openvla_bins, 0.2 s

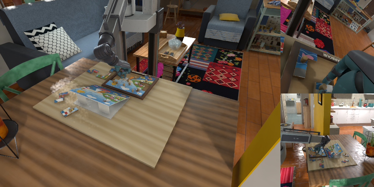R -105 -108 1018, 2 76 64, 79 -41 46, 0, tips 15 38 122, 18 64 123, 6 36 87, -9 31 78, -19 32 70. Base. Camera 596, 0 -78 -63

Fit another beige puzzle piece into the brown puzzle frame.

128 128 128 128 128 128 7 128 125 128 128 131 129 128 128 128 128 128 128 128 128 128 128 128 128
